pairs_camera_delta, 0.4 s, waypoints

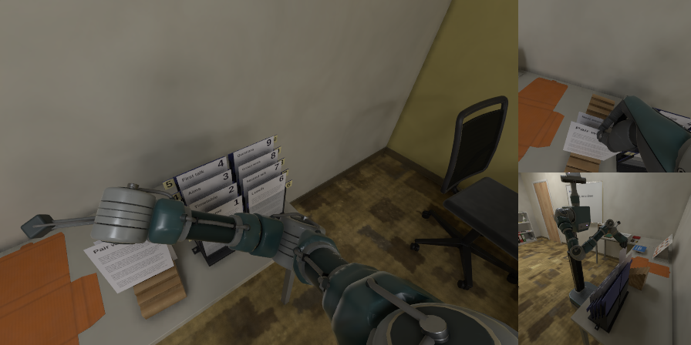R -302 135 518, -31 74 60, -38 -67 63, 0, tips 15 39 124, 17 50 125, 7 44 69, -10 41 61, -21 40 55. Base. Camera 770, 0 -73 -69

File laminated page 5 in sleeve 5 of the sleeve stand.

position x=+2 y=-84 z=-72 rotation rx=-0.1 ry=+0.0 rz=+0.0 grip=+1 thumb thumb_x=+1 thumb_y=+11 thumb_z=-4 index index_x=+2 index_y=-11 index_z=-4 middle middle_x=+0 middle_y=+0 middle_z=-3 ring ring_x=+0 ring_y=+1 ring_z=-4 little little_x=+0 little_y=+0 little_z=-3 | base forward=+0 left=+0 turn_left=+0.0
